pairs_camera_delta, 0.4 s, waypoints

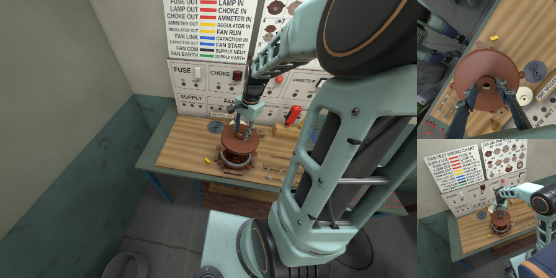R 152 -29 647, 0 63 78, -64 -60 48, 49. Base. Camera 722, 0 -63 -78

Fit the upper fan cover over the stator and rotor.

position x=-1 y=+45 z=+54 rotation rx=-0.1 ry=+0.3 rz=+0.4 grip=-10 | base forward=+0 left=+0 turn_left=+0.0
